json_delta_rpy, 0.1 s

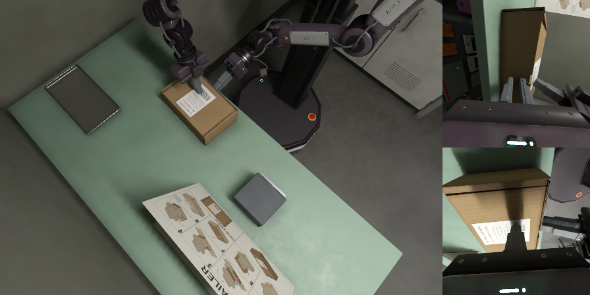R 480 -139 88, 6 34 -94, -99 12 -2, 0. L 413 -111 50, 92 -10 -37, 37 -4 93, 13. Base. Camera 814 243 902, -26 -21 -94, -66 75 1

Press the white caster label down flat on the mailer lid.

{"right": {"position": {"x": -4.4, "y": 1.4, "z": 0.7}}}
